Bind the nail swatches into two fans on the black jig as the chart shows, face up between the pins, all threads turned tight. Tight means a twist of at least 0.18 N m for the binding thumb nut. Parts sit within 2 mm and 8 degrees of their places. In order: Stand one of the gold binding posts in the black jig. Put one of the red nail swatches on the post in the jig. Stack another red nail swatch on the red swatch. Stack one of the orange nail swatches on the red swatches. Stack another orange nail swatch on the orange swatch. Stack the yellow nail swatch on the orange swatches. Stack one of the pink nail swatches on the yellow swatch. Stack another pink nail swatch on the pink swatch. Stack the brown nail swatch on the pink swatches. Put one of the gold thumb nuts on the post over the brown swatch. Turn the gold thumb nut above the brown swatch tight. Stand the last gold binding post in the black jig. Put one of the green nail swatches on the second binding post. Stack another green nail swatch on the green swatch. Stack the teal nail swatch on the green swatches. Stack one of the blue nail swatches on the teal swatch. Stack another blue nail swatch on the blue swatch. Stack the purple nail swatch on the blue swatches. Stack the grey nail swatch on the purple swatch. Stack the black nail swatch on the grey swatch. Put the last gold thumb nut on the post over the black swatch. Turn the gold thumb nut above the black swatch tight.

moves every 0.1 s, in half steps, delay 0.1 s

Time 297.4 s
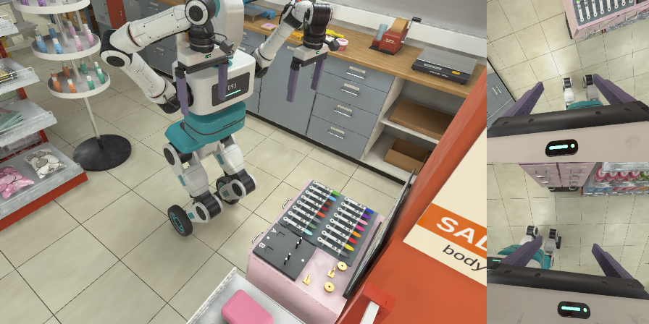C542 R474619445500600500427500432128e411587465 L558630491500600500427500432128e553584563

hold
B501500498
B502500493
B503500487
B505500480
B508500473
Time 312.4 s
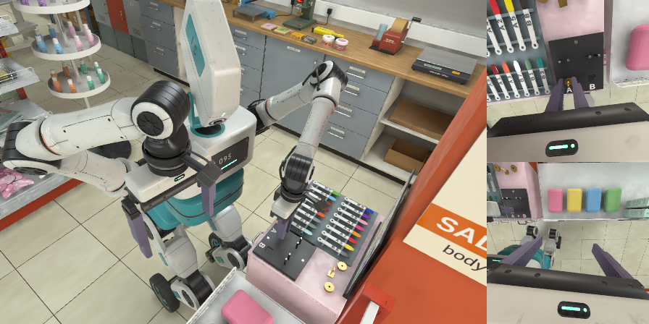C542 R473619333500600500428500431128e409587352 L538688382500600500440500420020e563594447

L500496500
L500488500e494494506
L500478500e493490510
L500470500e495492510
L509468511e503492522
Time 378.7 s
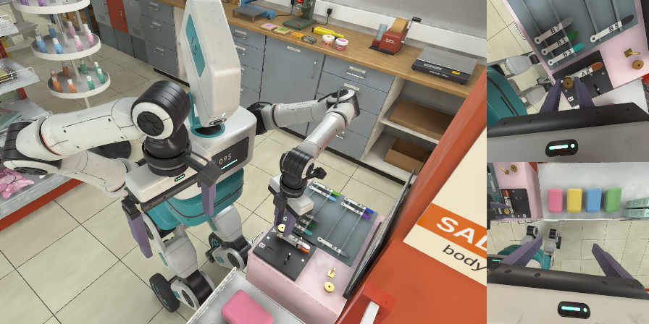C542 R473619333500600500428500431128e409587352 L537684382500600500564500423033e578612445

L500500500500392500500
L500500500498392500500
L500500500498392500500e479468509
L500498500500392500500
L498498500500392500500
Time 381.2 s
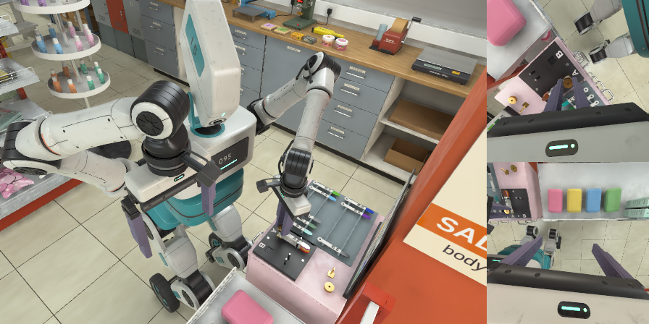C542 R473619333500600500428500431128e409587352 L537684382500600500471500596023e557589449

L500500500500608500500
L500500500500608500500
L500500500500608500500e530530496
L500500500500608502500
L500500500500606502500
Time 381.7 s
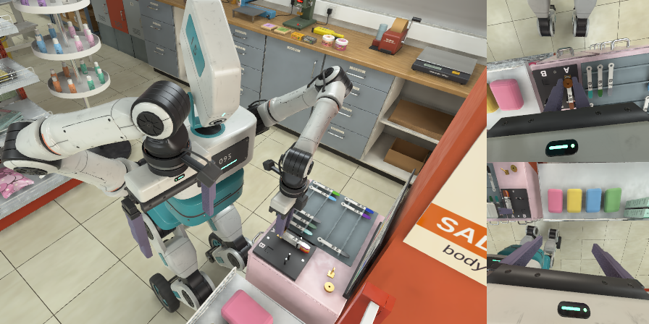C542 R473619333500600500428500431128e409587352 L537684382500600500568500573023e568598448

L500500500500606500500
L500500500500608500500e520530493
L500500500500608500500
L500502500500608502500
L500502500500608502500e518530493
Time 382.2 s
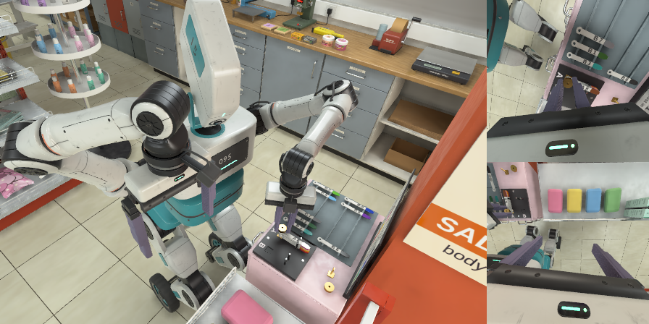C542 R473619333500600500428500431128e410587352 L537684382501600500598499478023e575607446

L498500500500608500500
L498500500500608500500
L498500500500608502500
L498500500500608502500e510526493
L498500500500608500500
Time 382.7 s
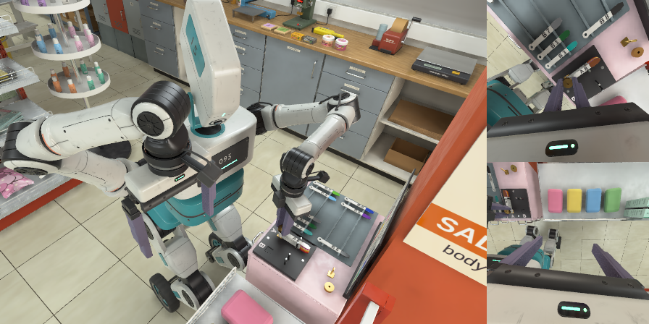C542 R473619333500600500428500431128e409587352 L537684382500600500530500405023e580615444

L498500500500608500500
L498502500502608502500e508524493
L498502500502608502500
L498500500500608500500
L498500502500608500500
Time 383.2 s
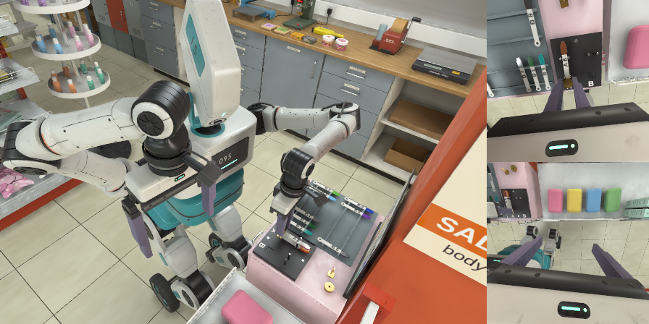C542 R473619333500600500428500431128e409587352 L537684382500600500433500426023e582622442

L498500502500608500500e504520494
L498502500502608500500
L500502500502600500500
L500500502500562502500
L500500502500522502500
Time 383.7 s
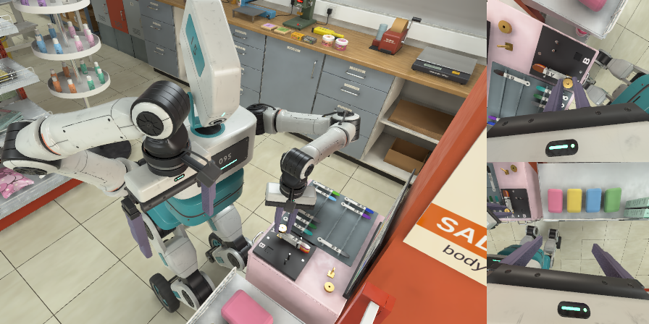C542 R473619333500600500428500431128e409587352 L537684382500600500401500513023e583629440

hold
hold
L500500500502498500510
hold
L500500502500500500500
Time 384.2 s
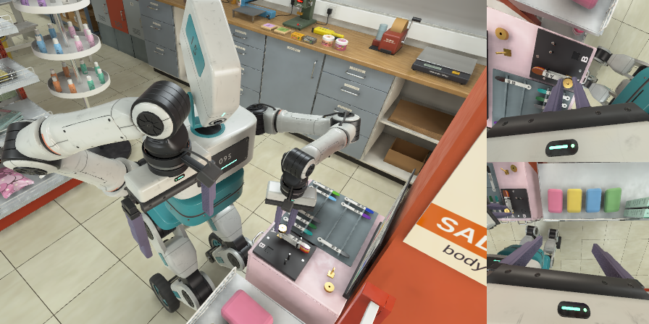C542 R473619333500600500428500431128e409587352 L537684382500600500401500517023e584629440

hold
hold
hold
L500500498500492500500
L500500498500454500500e496486502
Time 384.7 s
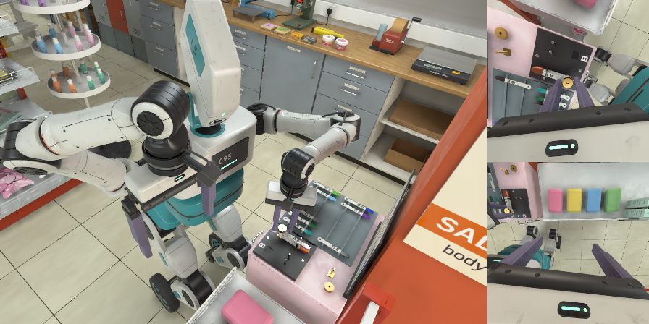C542 R473619333500600500428500431128e409587352 L537684382500600500401500516033e584629440

L500500500500412500500
L500500502500396500500
L500500500500394500500e494474506
L500500500500392500500
L498500500500392500500
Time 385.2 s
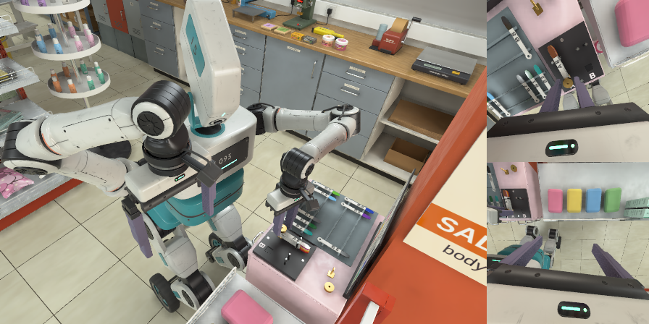C542 R473619333500600500428500431128e409587352 L537684382500600500423500436033e583624441

L500500500500392500500
L500498500500392502500e491472509
L500500500500392502500
L500500500500392500500
L500500500500392500500
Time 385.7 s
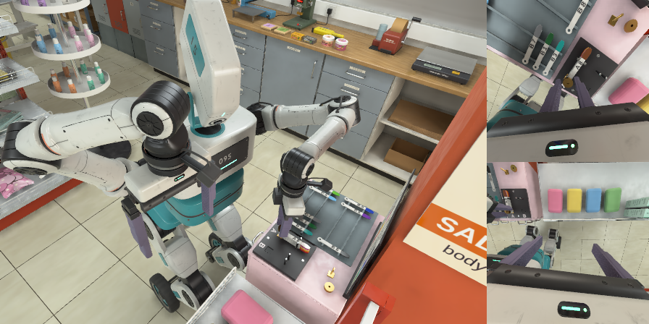C542 R473619333500600500428500431128e409587352 L537684382500600500517500401033e581617443

L500500500500392500500e487470509
L500500500500392500500
L500498500500392500500
L500500500500392500500e483470509
L500500500500392500500
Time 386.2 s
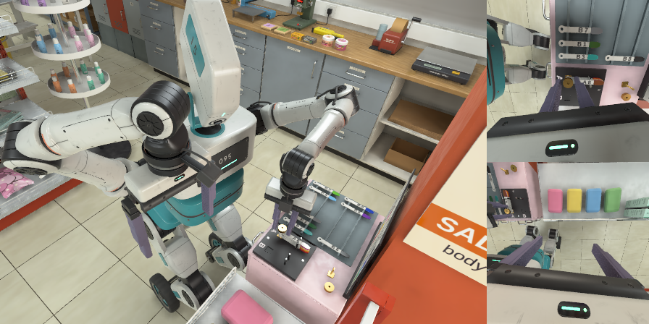C542 R473619333500600500428500431128e409587352 L537684382500600500594500466033e577610445

L500498500500394500500
L500500500500394500500
L500500500500392500500e474464506
L500500500500392498500
L500500500500392498500
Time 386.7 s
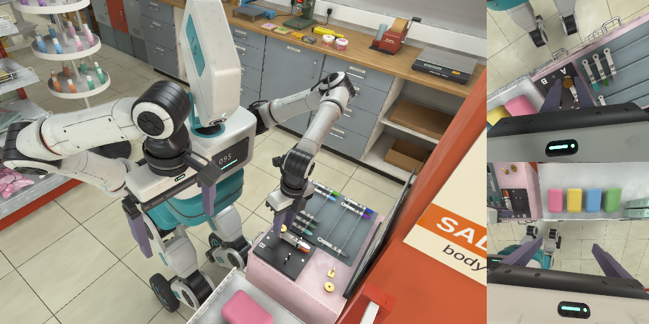C542 R473619333500600500428500431128e410587352 L537684382500600500570500571033e570599448

L500500500500392500500
L500498500500392500500
L500498500500394500500e458464505
L500500500500394500500
L500500500500400500500
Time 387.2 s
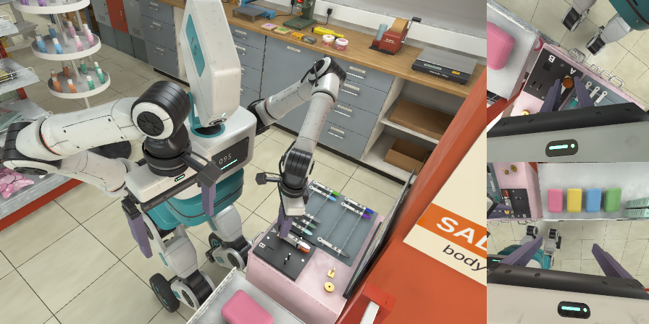C542 R473619333500600500428500431128e409587352 L537684382500600500484500599033e562592449

L500500500500438500500
L500500500500480500500
hold
L500500500500500500467
hold
hold
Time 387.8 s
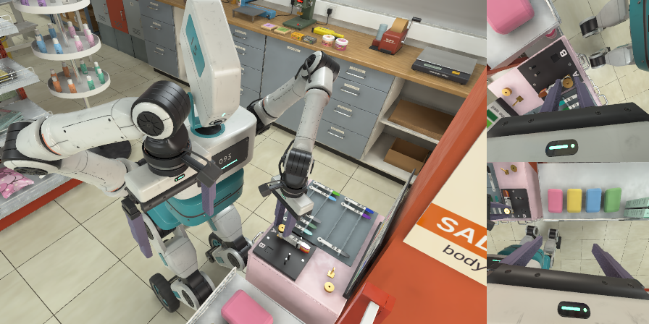C542 R473619333500600500428500431128e410587352 L537684382500600500448500585033e556588449

hold
L500500500500508500500
L500500500500548500500
L500500500500588500500
L500500500500604500500
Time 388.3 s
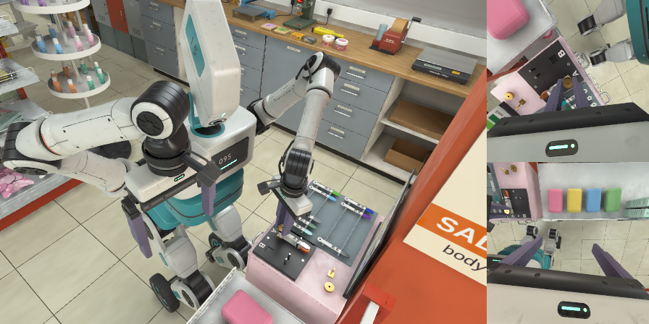C542 R473619333500600500428500431128e409587352 L537684382500600500462500593023e558589449

L500500500500608500500
L500500500500608500500
L500500500500608502500
L500502500500608502500e528530496
L500502500500606500500
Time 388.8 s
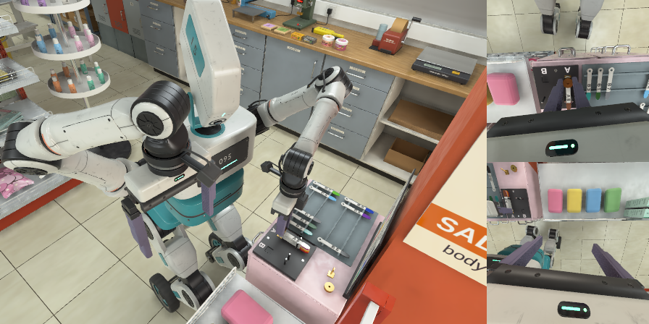C542 R473619333500600500428500431128e409587352 L537684382500600500560500580023e569599448

L498500500500608500500
L500500500500608502500
L500502500500608502500
L500502500500608500500e518528495
L498500500500608500500
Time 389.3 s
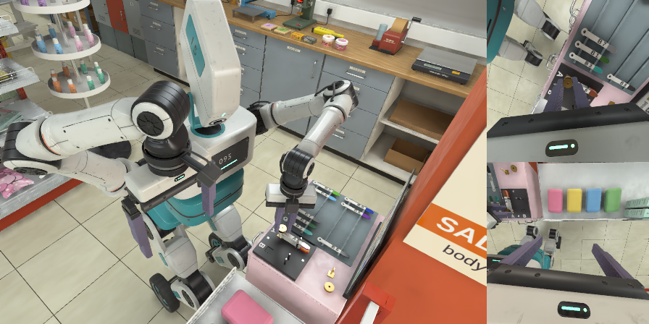C542 R473619333500600500428500431128e409587352 L537684382500600500598500478023e577609445

L498500500500608500500
L500502500500608502500e514528495
L500502500502608502500
L498500500500608500500
L498500500500608500500
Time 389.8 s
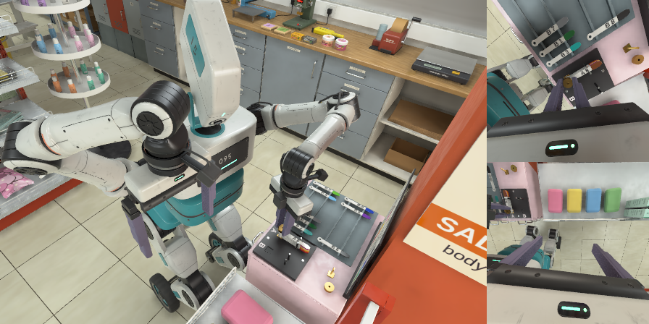C542 R473619333500600500428500431128e409587352 L537684382500600500540500408023e580615444

L500502500500608500500e508524493
L500502500502608502500
L500502500502608500500
L498502500500608500500e504520494
L498502500500608500500
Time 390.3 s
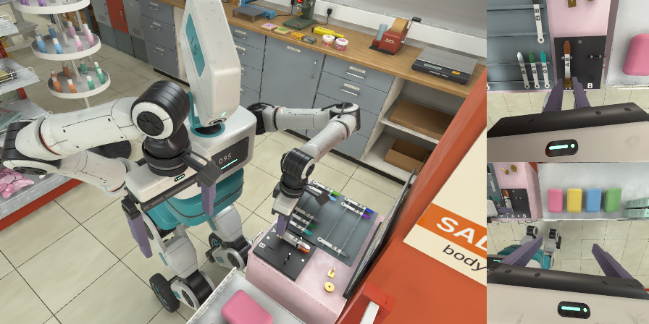C542 R473619333500600500428500431128e409587352 L537684382500600500441500420023e582623442

L500502500500608500500
L500502500500608500500
L500502500500600500500
L500502500500562500500e500508496
hold
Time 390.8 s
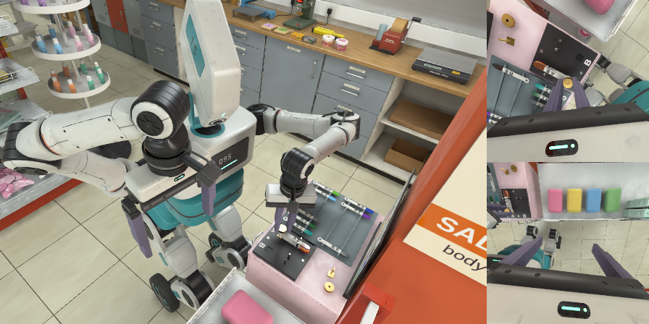C542 R473619333500600500428500431128e410587352 L537684382500600500401500514023e584629440

hold
hold
L500502500500500500510
hold
hold
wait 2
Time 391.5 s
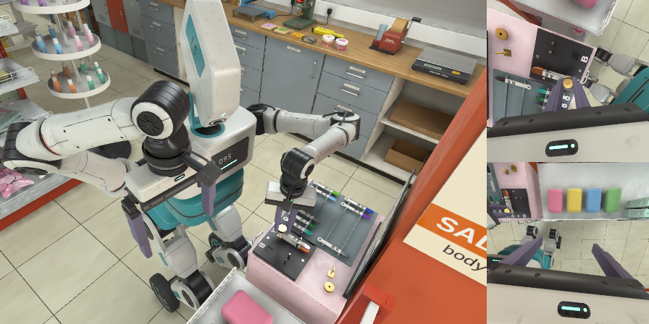C542 R473619333500600500428500431128e409587352 L537684382500600500402500518032e584629440

hold
L500498500500474500500
L500498500500430500500
L500500500500402500500
L500500500500394500500e496476508
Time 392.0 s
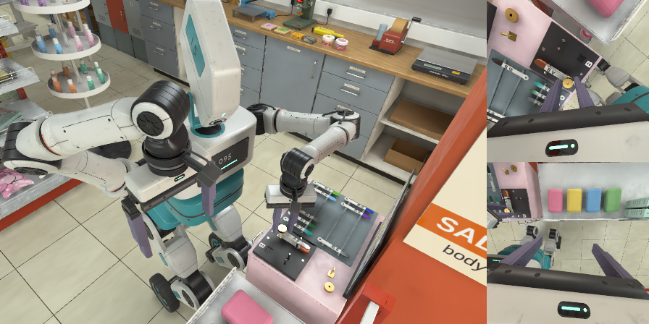C542 R473619333500600500428500431128e409587352 L537684382500600500402500482033e583628440

L500500500500392500500
L500500500500392502500
L498500500500392502500e495476510
L500500500500392500500
L500498500500392500500
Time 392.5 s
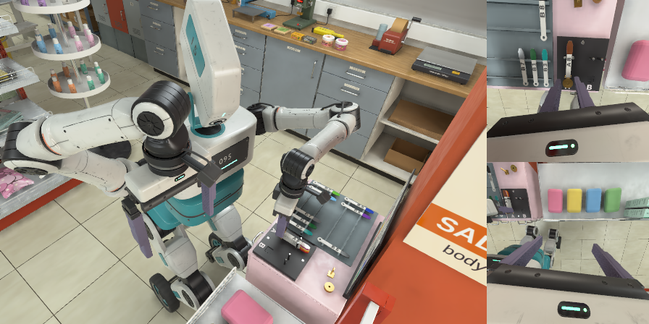C542 R473619333500600500428500431128e410587352 L537684382500600500466500406033e582622442

L500500500500392500500
L500500500500392500500e489470509
L500500500500392500500
L500498500500392500500
L500500500500392500500
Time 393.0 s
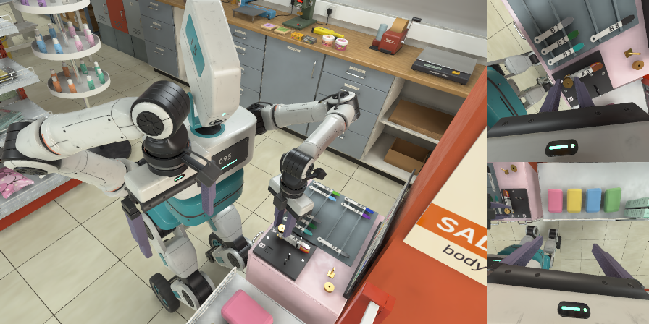C542 R473619333500600500428500431128e409587352 L537684382500600500572500430033e579613444

L500500500500392500500e485468509
L500500502500394500500
L500498500500394500500
L500500500500392500500
L500500500500392500500e475464508
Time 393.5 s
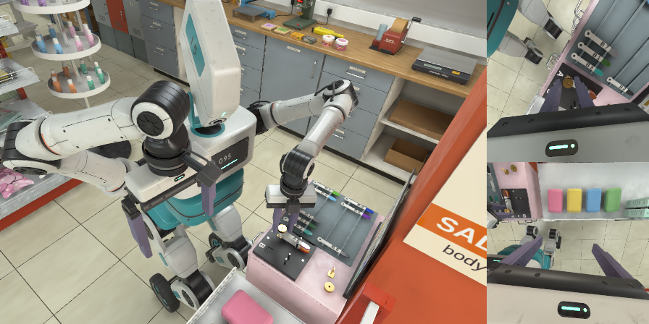C542 R473619333500600500428500431128e409587352 L537684382500600500599500517033e575607446

L500500500500392498500
L500498500500392498500
L500500500500392500500
L500500500500392500500
L500500500500394500500e462464506
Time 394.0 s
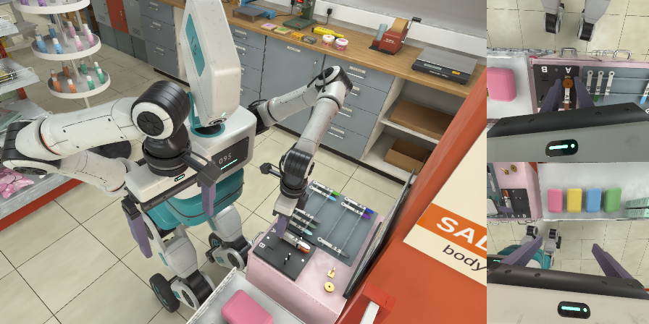C542 R473619333500600500428500431128e409587352 L537684382500600500535500594033e568597448

L500500500500394500500
L500498500500392500500
L500500500500416500500
L500500500500462500500
hold
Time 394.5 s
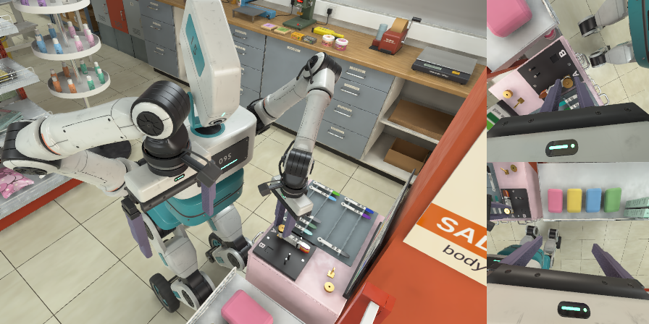C542 R473619333500600500428500431128e409587352 L537684382500600500448500586033e557588449

hold
L500500500500500500467
hold
hold
hold
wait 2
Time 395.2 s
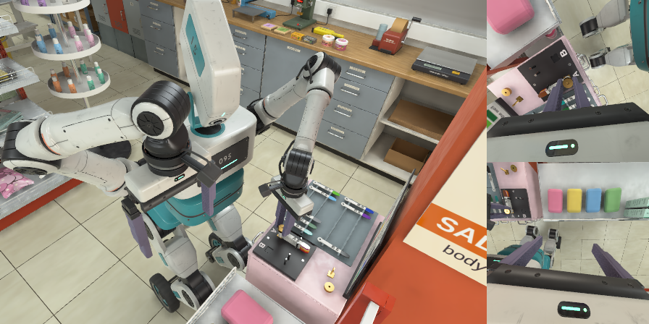C542 R473619333500600500428500431128e409587352 L537684382500600500448500585024e557588449

L500500500500526500500
L500500500500570500500
L500500500500598500500
L500500500500606500500
L500500500500608500500
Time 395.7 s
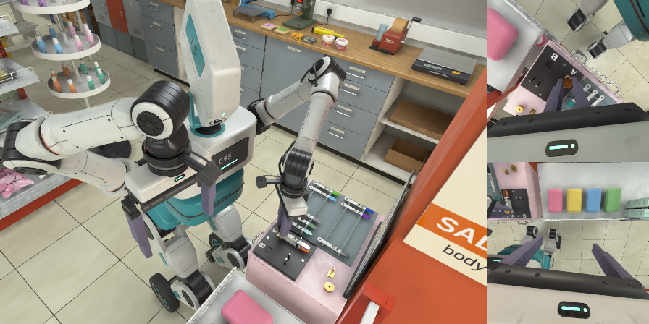C542 R473619333500600500428500431128e409587352 L537684382500600500491500600023e563592448

L500500500500608500500
L500500500500608500500e528530496
L500500500500608502500
L500502500500608502500
L500502500500608502500
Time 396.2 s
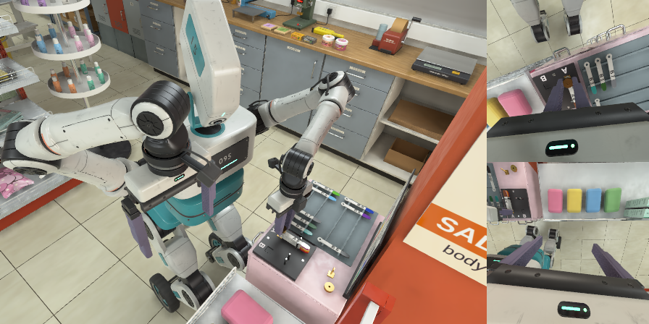C542 R473619333500600500428500431128e409587352 L537684382500600500582500558023e572602447

L500500500500608500500e518528495
L498500500500608500500
L498500500500608500500
L500500500500608502500e516528495
L500500500500608502500
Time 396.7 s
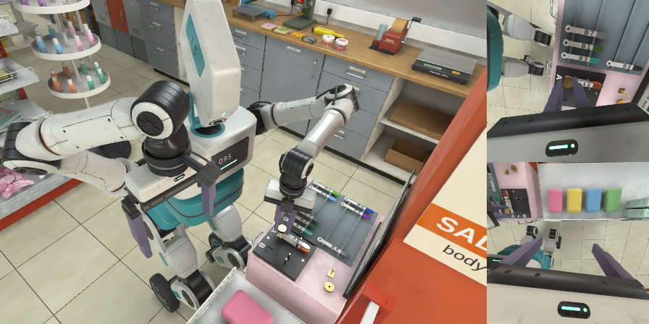C542 R473619333500600500428500431128e409587352 L537684382501600500591499458023e577611445

L498500500500606502500
L498502500500608500500
L498502500500608500500e508524493
L498500500502608500500
L498500500502608502500
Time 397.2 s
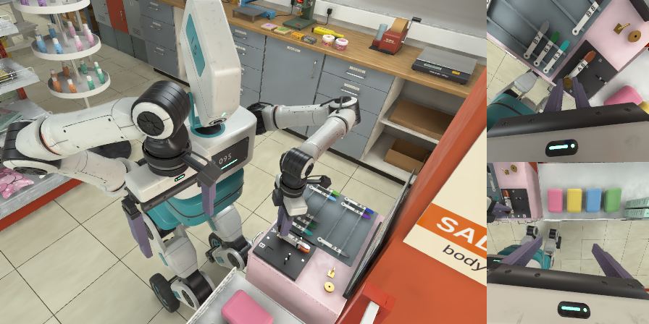C542 R473619333500600500428500431128e409587352 L537684382501600499499499400023e581620443

L498502500500608502500e508524497
L498502502500608502500
L498500500500608500500
L500502500502608500500
L500502502502608500500e502518492
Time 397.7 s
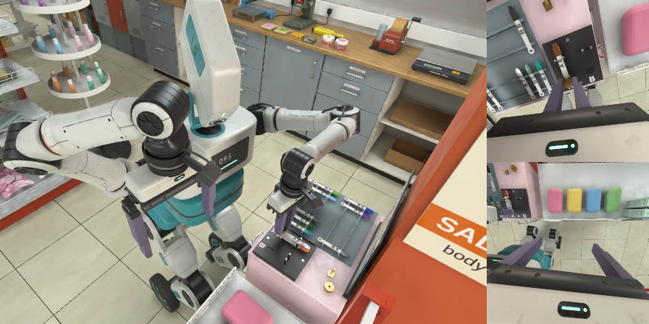C542 R473619333500600500428500431128e409587352 L537684382500600499419500442023e583625441

L500502502500608500500
L500502502500584500500
L500502500500538500500
L500500500502508500500
hold
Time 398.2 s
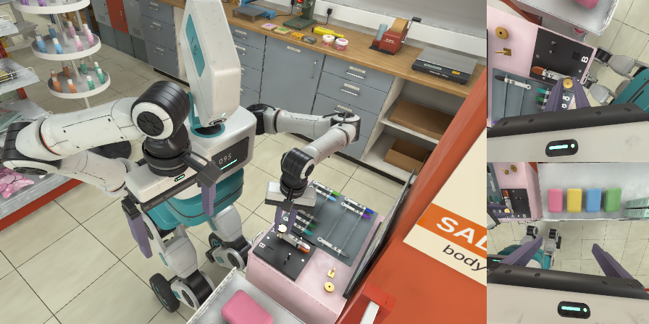C542 R473619333500600500428500431128e409587352 L537684382500600499401500517023e584630440

L500502502500500500500
hold
hold
hold
L500500500502500500510
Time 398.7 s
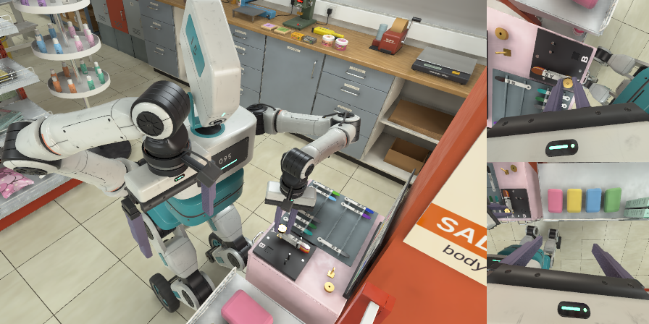C542 R473619333500600500428500431128e409587352 L537684382500600499401500517023e584630440

hold
hold
hold
hold
L500500500
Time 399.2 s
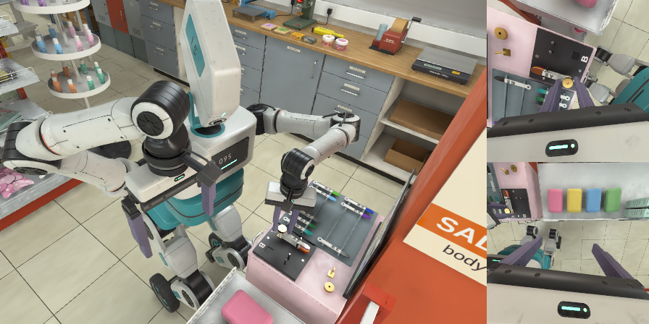C542 R473619333500600500428500431128e409587352 L537684382500600500401500517033e584630440

L500500500500476500500
L500500500500430500500
L500500500500400500500e497476510
L500500500500394500500
L500500500500392500500
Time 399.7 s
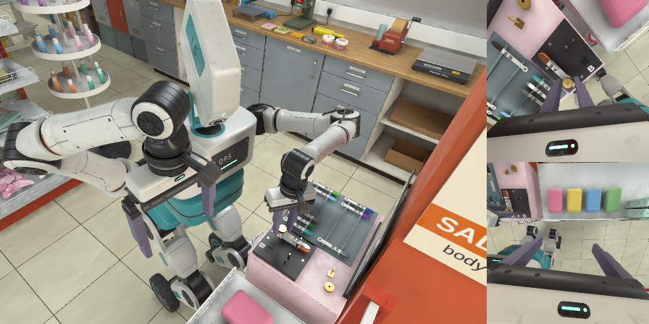C542 R473619333500600500428500431128e409587352 L537685382500600500412500453033e583626441

L500500500500392500500
L500500500500392500500e494474508
L500500500500392500500
L498498500500392500500
L500498500500392500500
